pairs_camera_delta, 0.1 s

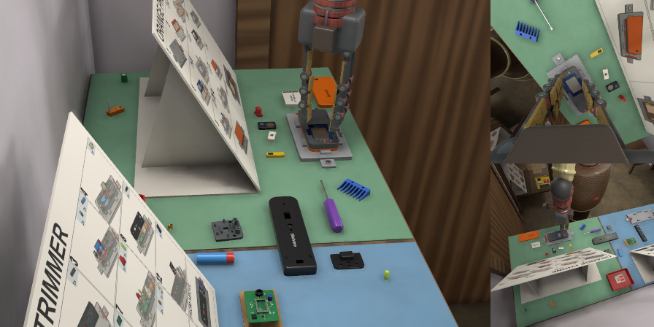R 127 -85 1165, -4 84 54, -93 -23 30, 39. Base. Camera 1418, 2 -85 -53

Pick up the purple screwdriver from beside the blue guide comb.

position x=-1 y=+15 z=-23 rotation rx=+0.0 ry=+18.5 rz=+12.2 grip=-11 | base forward=+0 left=+0 turn_left=+0.0
